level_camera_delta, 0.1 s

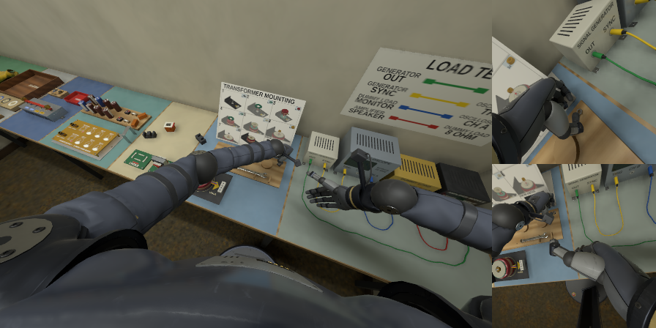R 196 507 193, -81 58 -1, 49 70 52, 30, tips 86 61 87, 21 106 124, 4 107 125, -13 107 121, -29 103 103. L 193 705 468, 0 100 0, -65 0 -76, 15, tips 17 -26 107, 17 -68 108, 6 -43 74, -10 -40 66, -21 -40 59. Base. Head 10 57. Camera 734, 0 84 54, 100 0 0

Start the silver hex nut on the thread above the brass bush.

R501500500500500500499t500500500i500499500m500500500r500500500l501501499 L500504499500500500500t500500500i500500499m500500500r500500500l500500500 B500500500 E500500
